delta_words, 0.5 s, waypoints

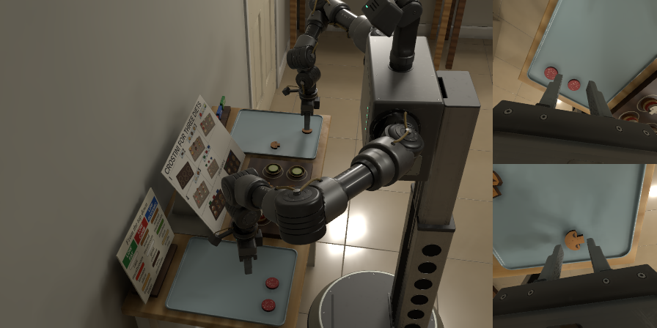R 169 1301 1755, 0 100 0, 13 0 99, 41. L -62 1211 998, 0 100 0, -14 0 99, 42. Base. Camera 1346, -3 65 76, 100 5 0

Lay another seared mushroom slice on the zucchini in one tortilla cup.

R down 24 ccw 1 L right 0 B500500500
